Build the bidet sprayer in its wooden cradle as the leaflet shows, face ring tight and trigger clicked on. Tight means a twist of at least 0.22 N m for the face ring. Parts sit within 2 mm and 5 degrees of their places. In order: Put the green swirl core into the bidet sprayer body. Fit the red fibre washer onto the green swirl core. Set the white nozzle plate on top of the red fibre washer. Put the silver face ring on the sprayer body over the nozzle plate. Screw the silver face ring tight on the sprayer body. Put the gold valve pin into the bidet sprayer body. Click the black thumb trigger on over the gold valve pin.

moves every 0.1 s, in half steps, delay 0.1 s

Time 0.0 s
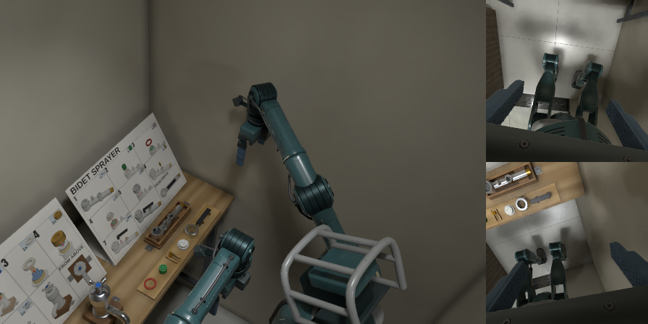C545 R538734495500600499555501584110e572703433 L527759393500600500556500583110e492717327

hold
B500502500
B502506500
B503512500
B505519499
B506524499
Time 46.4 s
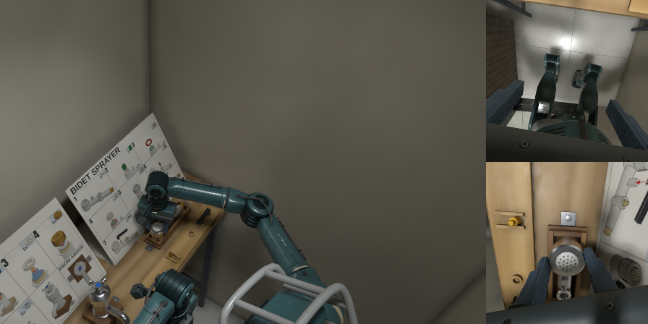C545 R472803468499600500404499527045e547759462 L495759365500600500556500583110e460717299

R500500500500606500500
R500500500500606500500
R500500500500606500500e500496500
R500500500500608500500
R500500500500606500500
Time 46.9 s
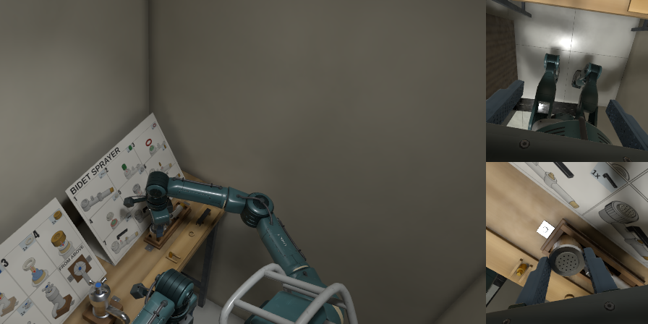C545 R472803468499600500470500595045e547758462 L495759365500600500556500583110e460717299

R500500500500606500500e502492498
R500500500500606500500
R500500500500606500500
R500500500500606500500
R500500500500606500500
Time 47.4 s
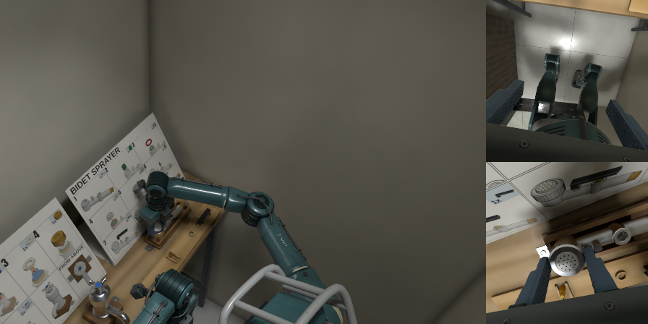C545 R472803468499600500563501577045e547757462 L495759365500600500556500583110e460718299

R500500500500606500500e500494500
R500500500500606500500
R500500500500606500500
R500500500500606500500e502494498
R500500500500606500500
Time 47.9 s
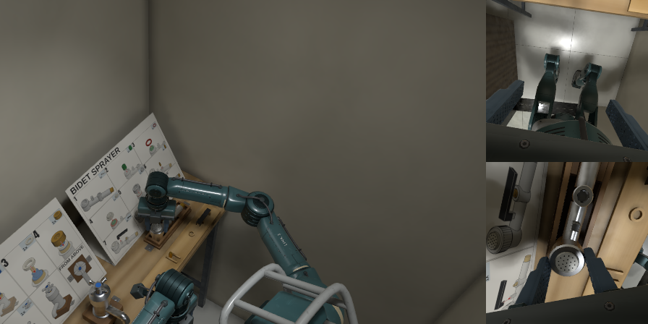C545 R472803468499600500599501490045e547757462 L495759365500600500556500583110e460717299

R500500500500606500500
R500500500500606500500
R500500500500604500500
R500500500500592500500e502494500
R500500500500572500500
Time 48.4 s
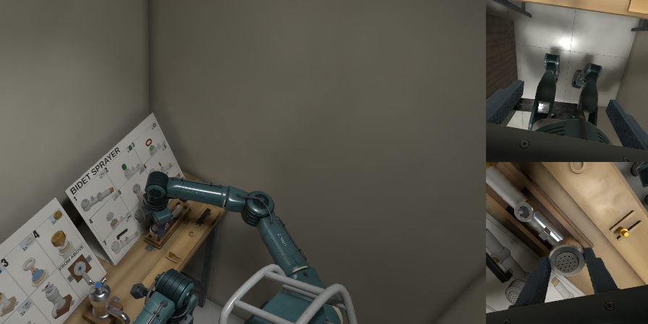C545 R472803468499600500546500411045e547757461 L495759365500600500556500583110e460718299

R500500500500540500500
R500500500500514500500
hold
hold
R500500500500500500510
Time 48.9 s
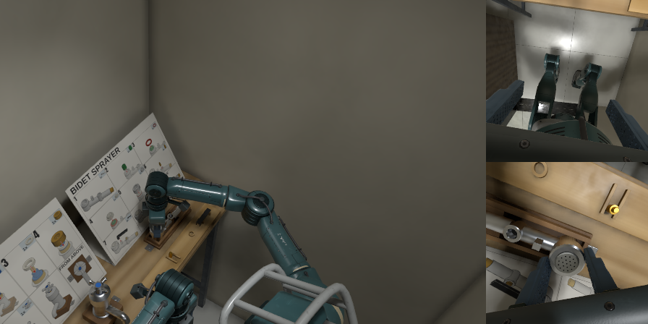C545 R472803468499600500514500401045e547756461 L495759365500600500556500583110e460717299

R500500500500500500509
hold
hold
R500500500500488500500
R500500500500464500500
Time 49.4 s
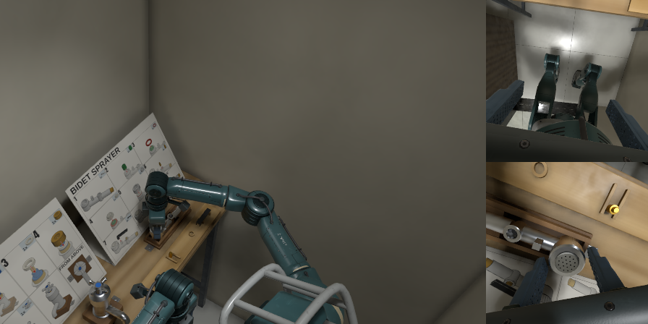C545 R472803468499600500514500401054e547756461 L495759365500600500556500583110e460717299

R500500500500440500500
R500500500500422500500
R500500500500410500500e502500500
R500502500500400500500
R500500500500396500500
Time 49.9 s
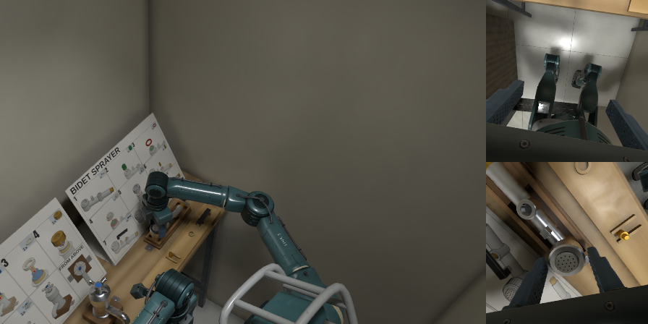C545 R472803468499600500566500425054e547757461 L495759365500600500556500583110e460717299

R500500500500394500500e500500500
R500500500500394500500
R500500500500396500500
R500500500500394500500
R500500500500394500500e500498500
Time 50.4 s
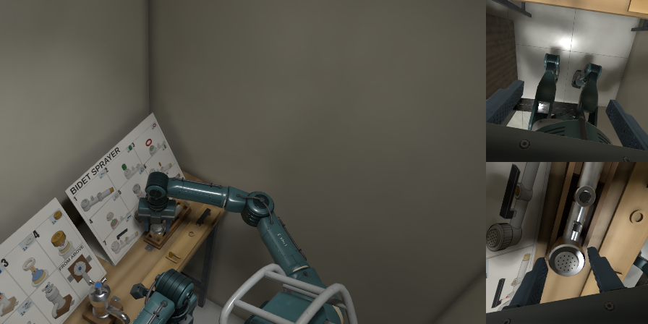C545 R472803468499600500599501513054e547757462 L495759365500600500556500583110e460718299

R502500500500396500500
R500500500500394500500
R500500500500394500500
R500500500500394498500e498498498
R500500500500394498500
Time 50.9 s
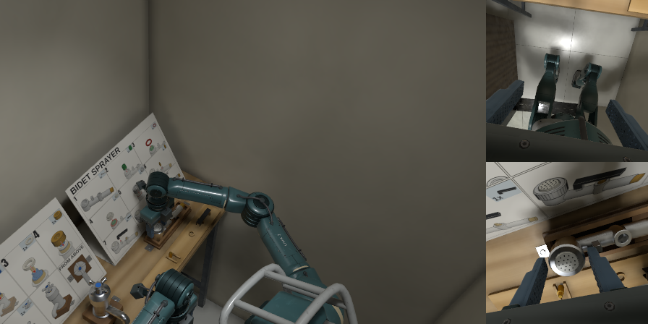C545 R472803468499600500544501590054e547758462 L495759365500600500556500583110e460718299

R500500500500394500500
R500500500500394500500
R500500500500392500500e500498500
R500500500500394500500
R500500500500394500500
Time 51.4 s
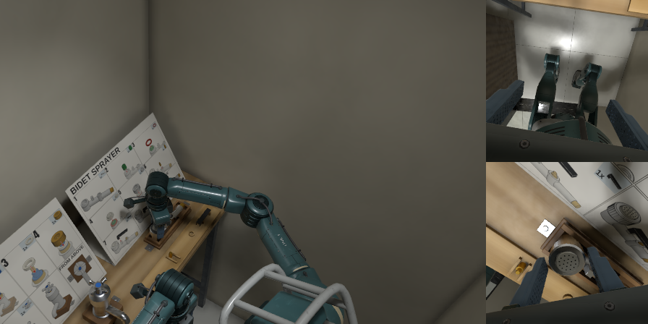C545 R472803468499600500448500586054e547758462 L495759365500600500556500583110e460718299

R500500500500396500500
R500500500500394500500e500498500
R500500500500394500500
R500500500500392500500
R500502500500394500500
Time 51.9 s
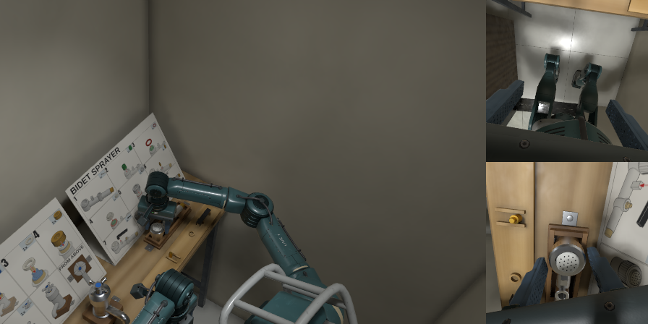C545 R472803468499600500400499503054e547759462 L495759365500600500556500583110e460718299

R500500500500394500500e500496500
R500500500500396500500
R500498500500394500500
R500500500500402500500
R500500500500416500500
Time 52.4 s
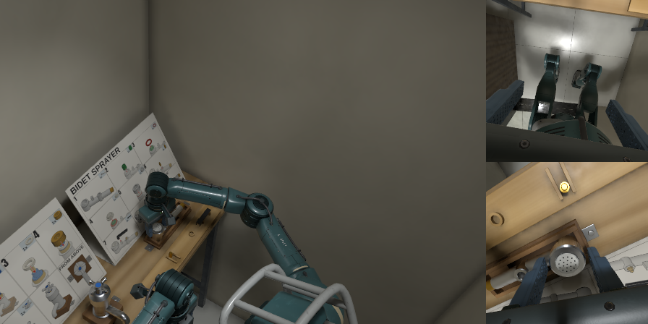C545 R472803468499600500442500419054e547759462 L495759365500600500556500583110e460717299

R500500500500442500500
R500500500500474500500
hold
hold
R500500500500500500460
